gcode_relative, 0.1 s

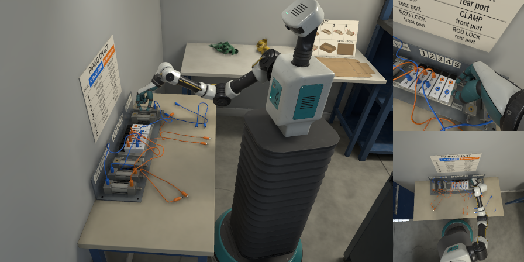R 596 -353 1006, 12 39 -91, 96 -29 0, 10, tips 15 29 125, 15 65 126, 6 44 74, -10 40 66, -21 39 59. Base. Camera 607 956 1864, -17 -77 -61, -98 20 2

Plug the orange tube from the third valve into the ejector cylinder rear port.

G91 G1 X-21.6 Y-16.7 Z-1.7 A-4.8 B1.9 C-2.9 S10.3
